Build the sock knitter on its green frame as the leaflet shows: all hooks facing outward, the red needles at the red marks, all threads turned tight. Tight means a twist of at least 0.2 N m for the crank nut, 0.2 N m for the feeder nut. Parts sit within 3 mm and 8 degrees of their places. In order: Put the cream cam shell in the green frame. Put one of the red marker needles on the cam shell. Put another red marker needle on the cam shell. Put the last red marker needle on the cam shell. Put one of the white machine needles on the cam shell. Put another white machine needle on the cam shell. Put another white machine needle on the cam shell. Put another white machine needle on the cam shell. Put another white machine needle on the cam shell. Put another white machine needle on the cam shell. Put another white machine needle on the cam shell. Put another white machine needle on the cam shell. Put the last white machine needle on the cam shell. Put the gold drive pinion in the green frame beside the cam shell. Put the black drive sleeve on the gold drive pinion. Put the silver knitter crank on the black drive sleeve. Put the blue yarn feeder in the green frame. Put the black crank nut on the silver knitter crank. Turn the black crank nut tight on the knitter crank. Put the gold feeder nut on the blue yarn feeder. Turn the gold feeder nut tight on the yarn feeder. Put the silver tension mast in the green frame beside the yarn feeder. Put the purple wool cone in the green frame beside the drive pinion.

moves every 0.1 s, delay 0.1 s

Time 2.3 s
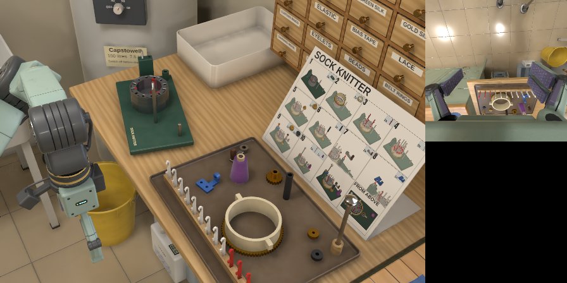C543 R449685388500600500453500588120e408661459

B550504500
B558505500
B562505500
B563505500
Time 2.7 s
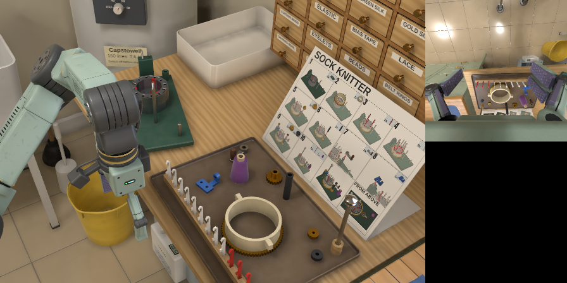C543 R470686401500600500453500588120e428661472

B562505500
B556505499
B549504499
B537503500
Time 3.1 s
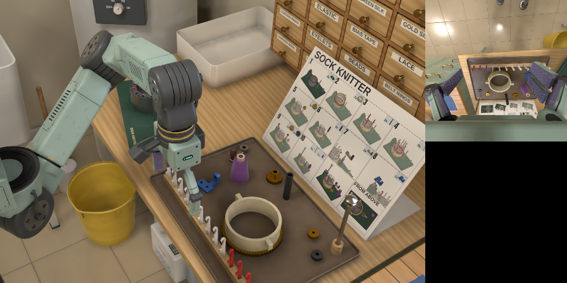C543 R490686414500600500453500588120e449661486

B525502500
B512501500
hold
hold
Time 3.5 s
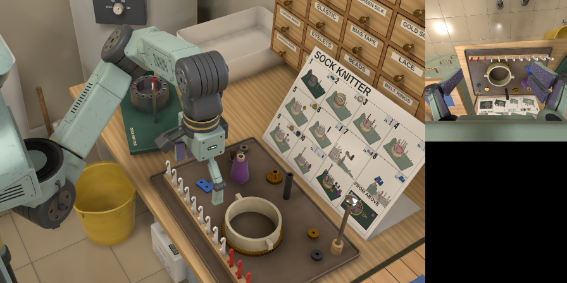C543 R496686418500600500453500588120e455661490

hold
hold
hold
hold
R503506506500494500460
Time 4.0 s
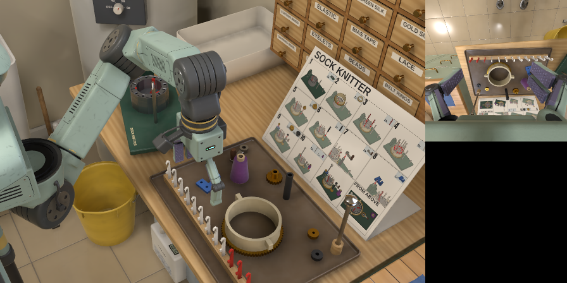C543 R496686418500600500453500588120e454661489

R507514514500486501460
R513524525499475501460
R518532533499466501460
R520537539499461501460e483518522
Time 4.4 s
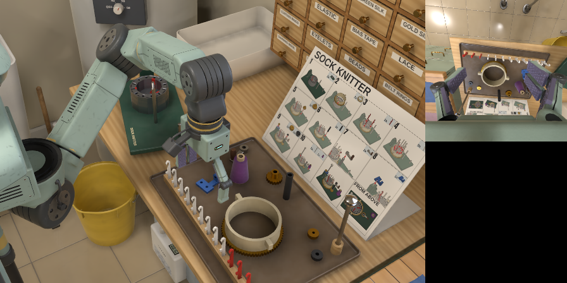C543 R500693425499600499430500572102e449664495

R521540541498458501460e486523522
R522541541498457500460
R521540541499457500468
R520539540499459500500e485515514
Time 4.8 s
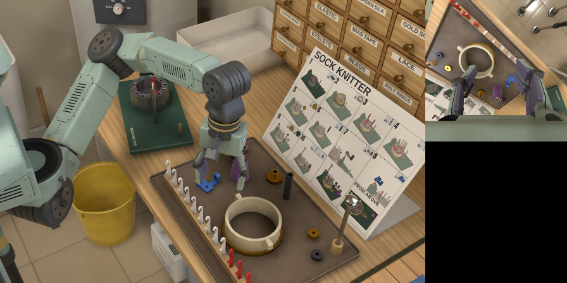C543 R509711443499600496402500517066e442671503

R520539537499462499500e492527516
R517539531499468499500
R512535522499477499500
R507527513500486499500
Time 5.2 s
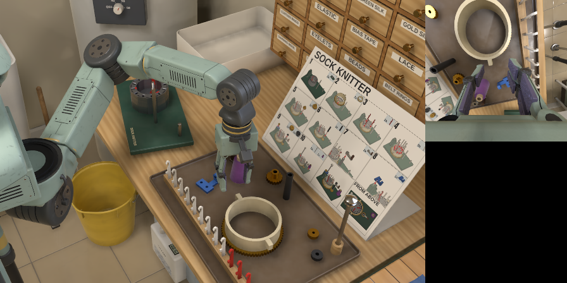C543 R516728457501600494406499466048e439681508

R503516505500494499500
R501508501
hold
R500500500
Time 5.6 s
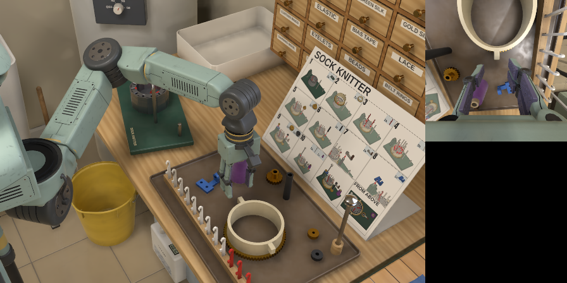C543 R518734460503600493409500458048e438682509

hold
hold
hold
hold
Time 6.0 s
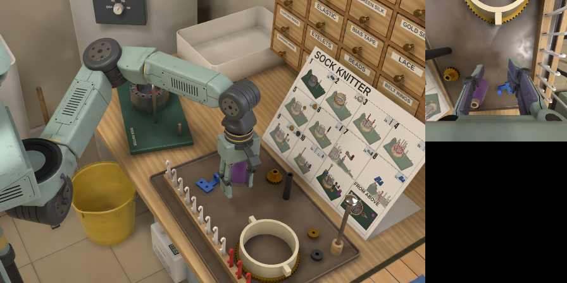C543 R518734460503600493409500458048e438682509

R502500495
R504500489
R508500481
R511500474500499500500
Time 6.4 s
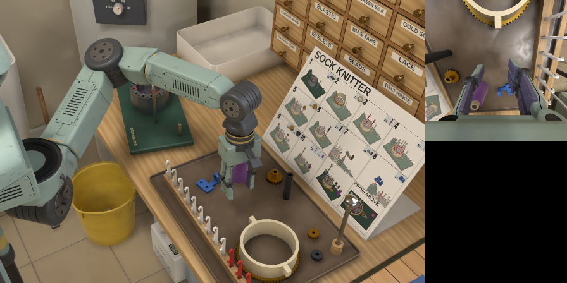C543 R519734457503600493409500458048e442682508

R512500470
R511500472
R508500478
R505500486500499500500
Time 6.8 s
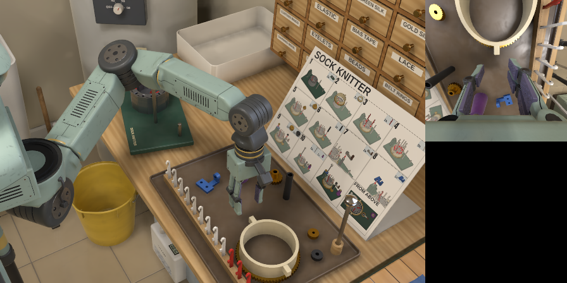C543 R524734445503600494410500457048e451680503

R503500493
hold
hold
hold
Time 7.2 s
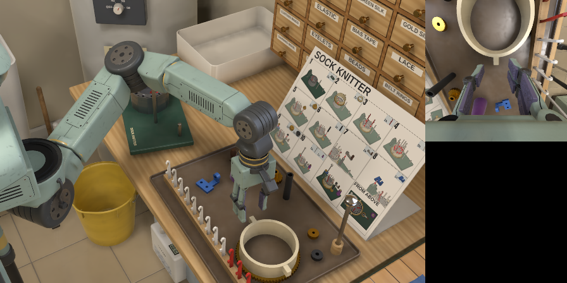C543 R525734442503600494410500456048e452680502

R500503500
R500508500
R500515500
R500520500
R500521500
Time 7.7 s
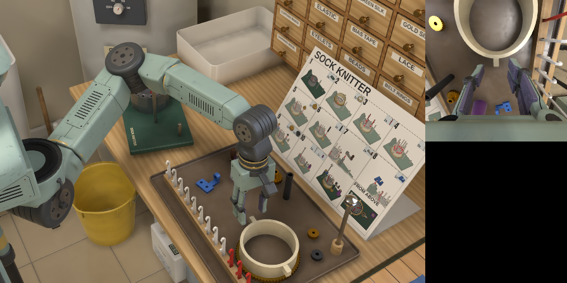C543 R525739442503600494410500456048e453682503

R500520500
R500514500
R500508500
hold
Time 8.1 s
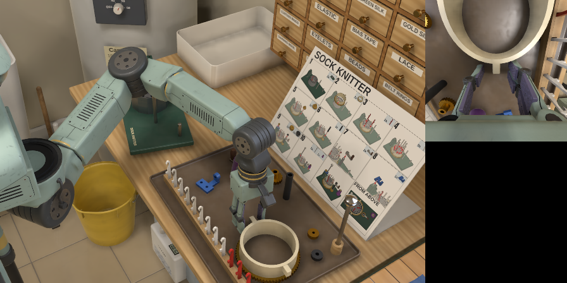C543 R525746442503600494410500456048e453685503

hold
R500500500500500500460
R500500500500500500460
R500500500500500500460
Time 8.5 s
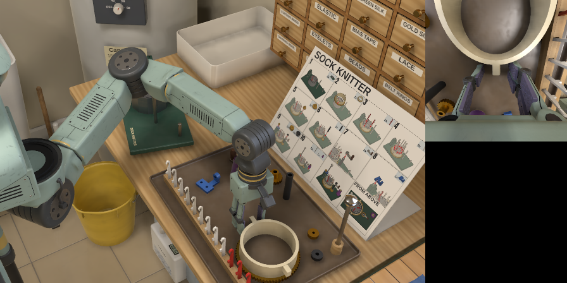C543 R525746442503600494410500456045e453685503

R500500500500500500460
R500500500500500500465
hold
hold
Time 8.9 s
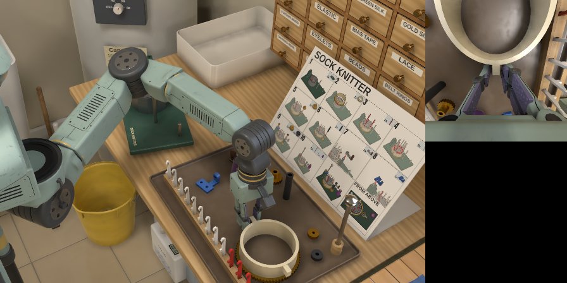C543 R525746442503600494410500456013e453685503

hold
hold
hold
hold
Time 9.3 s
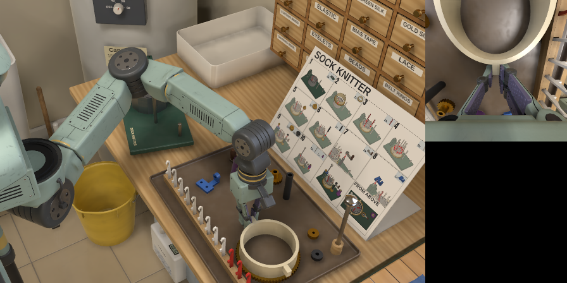C543 R525746442503600494410500456010e453685503

hold
R500493500
R500485501
R498473503500498499500
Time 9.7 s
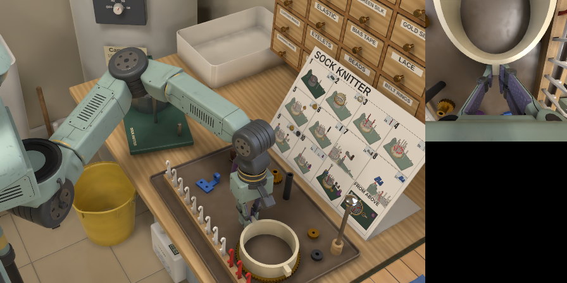C543 R525745442502600494410500456010e453684503

R493464508499497499500
R484463518499493500500
R476468529499490500500e467496514
R469475538499487500500e460507519
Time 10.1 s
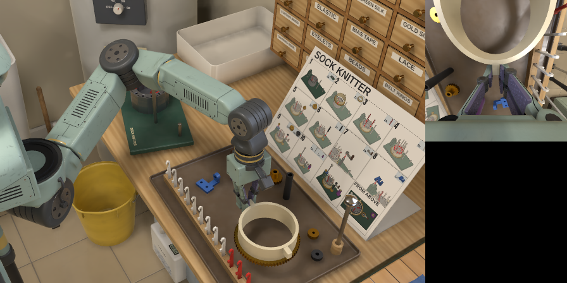C543 R520731448504600494414500450010e444679506

R465478545499484500500e451506519
R463480547500483500500
R462480547500483500500
R462481546499484501500
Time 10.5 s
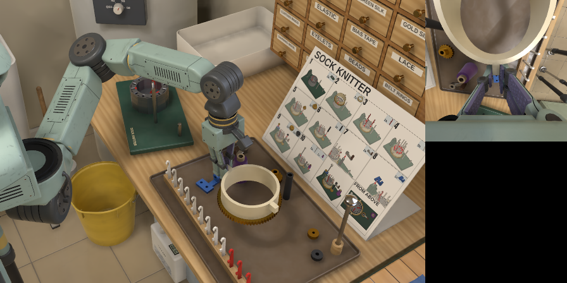C543 R505722466506600495427501432010e421679512

R462481547499483500500
R462481547500483500500e445493496
R462481547500483500500e448491492
R462480547500483500500
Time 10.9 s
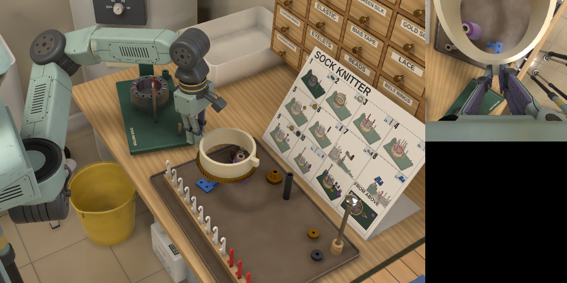C543 R491715483507600496443500418010e404678512

R463481547500484500500
R462481547500484500500
R462481547500483500500
R462481547500483499500
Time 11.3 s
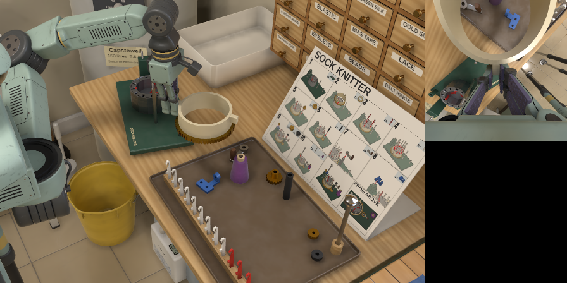C543 R473705505507600497467500406010e382677507

R462481548500483499500
R462481548500483500500
R463483547500483500500
R463488546501484500500
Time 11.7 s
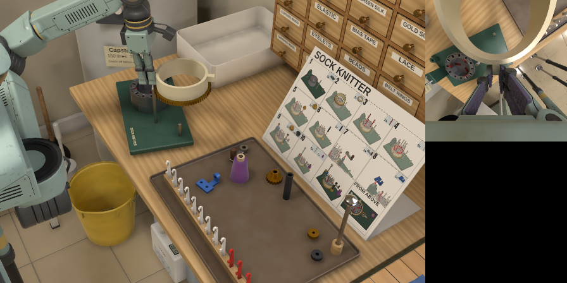C543 R456697525508600499492499400010e373676502

R462493546501484499500
R465504543501485499500
R468516541500485500500
R476531532500489500500e485510495
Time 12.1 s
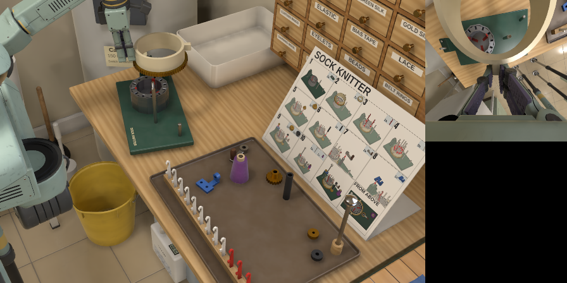C543 R442696542508600501513500401010e369677500

R484542522501493499500e483514495
R490548512501496499500
R496548505501498499500
R499537501
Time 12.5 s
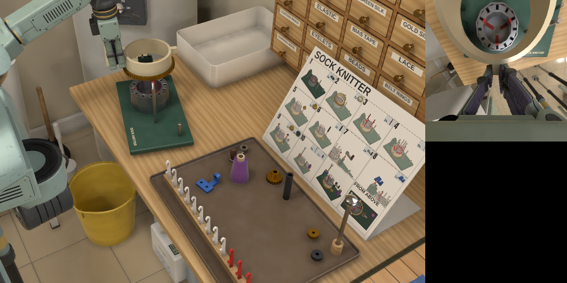C543 R434715552508600502525500403010e361686499

R500523500
R500511500
hold
hold
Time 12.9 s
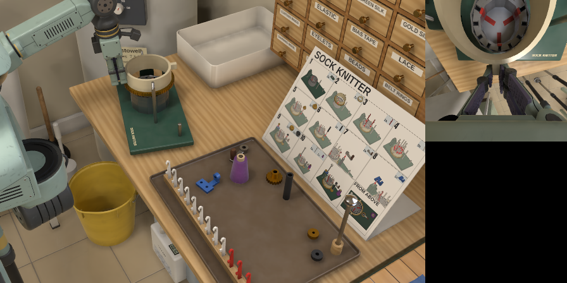C543 R434724553508600502525500403010e360689499

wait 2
R500501498
R500503496500501500500
R500505495
R500507496
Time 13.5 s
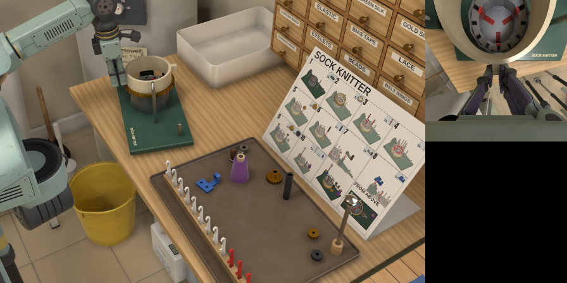C543 R434725551507600502525500403010e359689499

R500507498
R500505500
R500502500
hold
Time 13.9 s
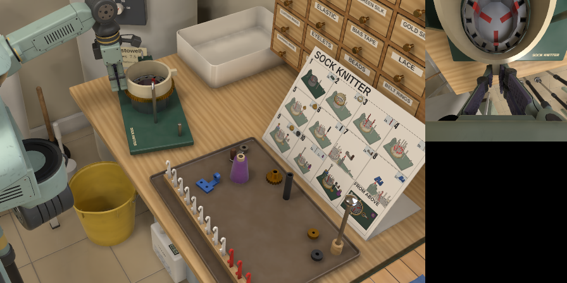C543 R434728551507600502525500403010e359691499

hold
R500507500
R500516500
R500525500
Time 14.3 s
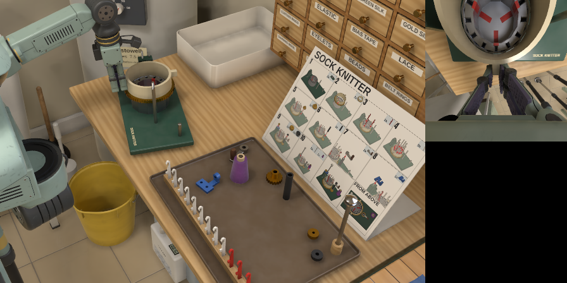C543 R434730551507600502525500403010e358693499

R500529500
R500523500
R500513500
R500504500
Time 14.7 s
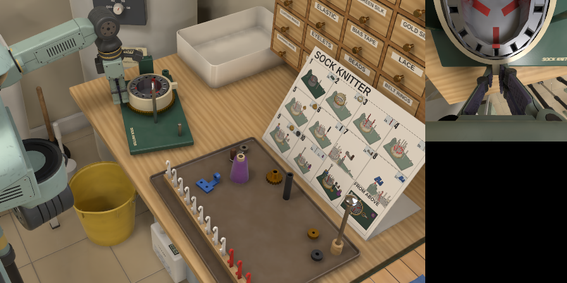C543 R434741551507600502524500403010e357697499

hold
hold
R500500500500500501519
hold
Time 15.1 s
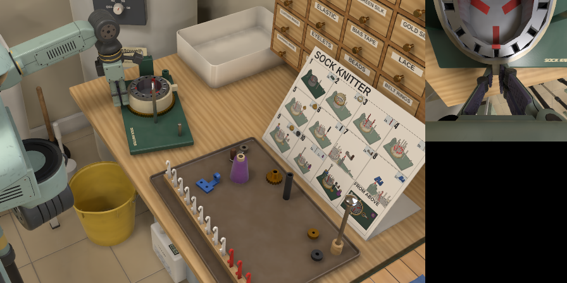C543 R434742551507600502525500403010e357697499

hold
hold
hold
hold
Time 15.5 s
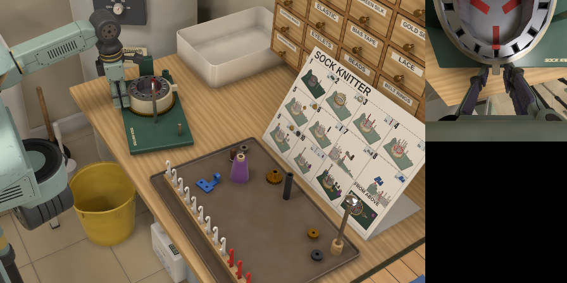C543 R434742551507600502524500403029e357697499

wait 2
R500491500
R500481500
R500466498
R502455496
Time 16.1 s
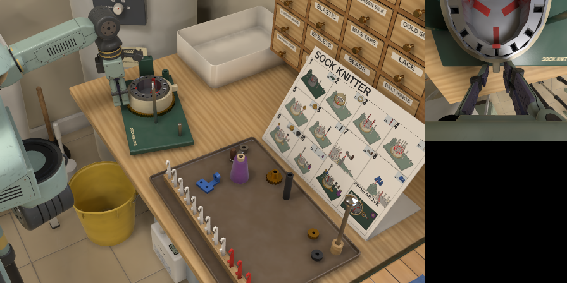C543 R434736551507600502525500403029e358693499

R505448491
R509449484500499500500
R515455474
R520462464500498500487
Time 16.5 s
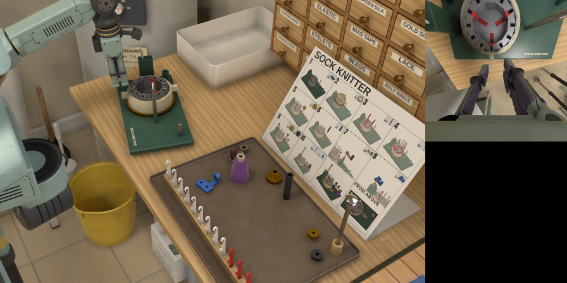C543 R437715546507600502525500403029e361682498

R524473457499498501500
R527481452499498501500
R529490449499497501500e511489502
R529496448499497500500e513495506
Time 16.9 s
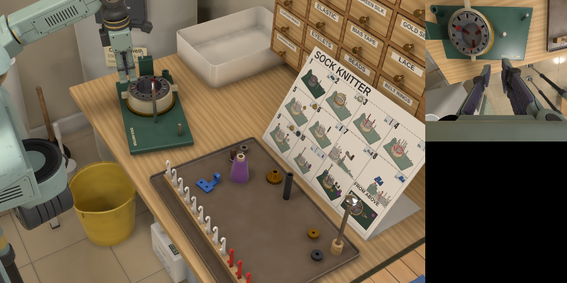C543 R448704527506600503528501404016e365674497

R530502447499497500500e516498509
R530505447499497501500e521500512
R530506447e526500514
R530507446499498500500e531501515
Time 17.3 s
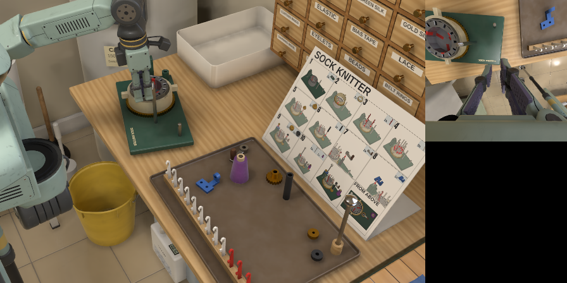C543 R460704505504600503532501405016e374673501

R530508445499497500500e536501516
R530508447499497500500e540497513
R530507448498497500500e546498513
R530508446498497500500e549492507
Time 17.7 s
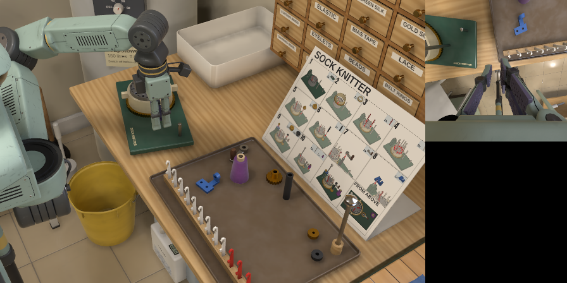C543 R473707482503600503536501407016e391672507

R531508447499497500500e550489503
R530507447499497500500e558496503
R531507446499498500500e566504503
R530508446499498500500e569507498
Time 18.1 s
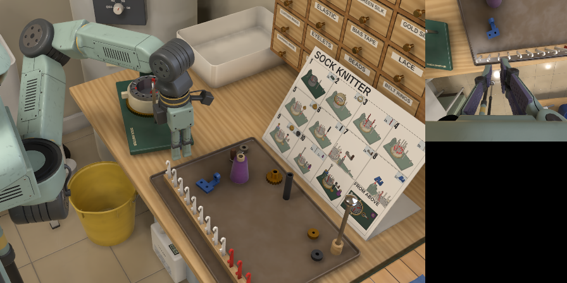C543 R486710459503600502540501408016e415669508

R530507446499497500500e567505491
R530507448499497500500e566507486
R531507446499497500500e563503479
R531508446499497500500e560504474
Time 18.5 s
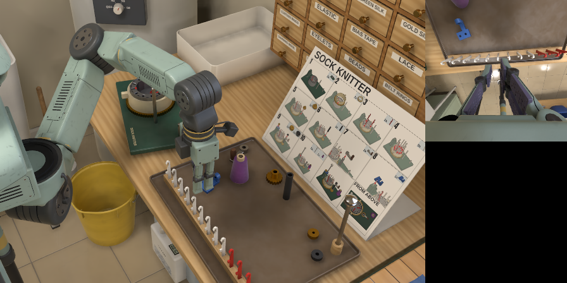C543 R499713436501600502544501410016e444671501

R529507448499497500500e556506470
R530507448499498500500e550502466
R529508449499498500500e548506463
R528510450499497499500e546513463
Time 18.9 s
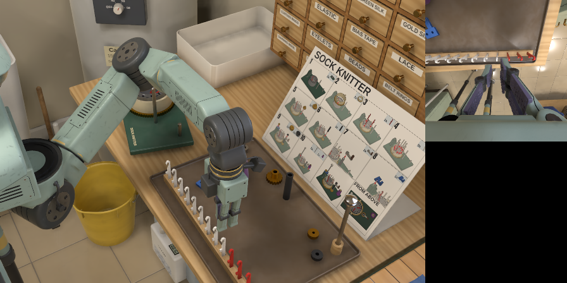C543 R512716414500600501547501412016e468672486

R524515459e535513469
R518518470499498499500
R511516483
R506514493
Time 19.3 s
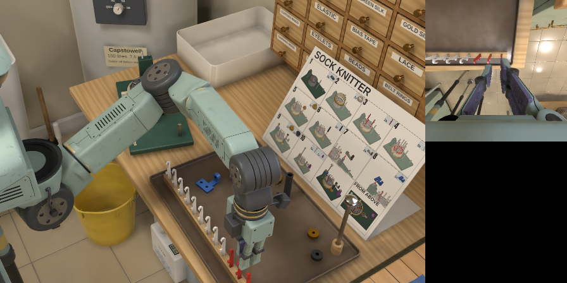C543 R520722398500600501550501414016e479676476

R502508498
hold
R500500500
hold
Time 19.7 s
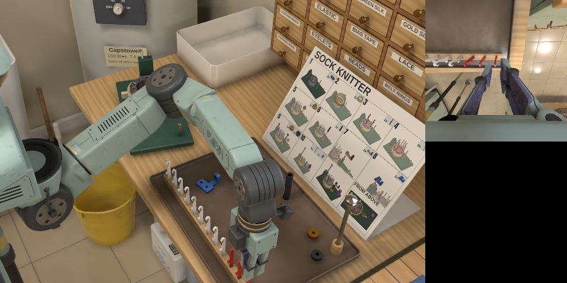C543 R521725396501600500550500414016e480677476

R500501501
R500504501
R500508501
R500514500
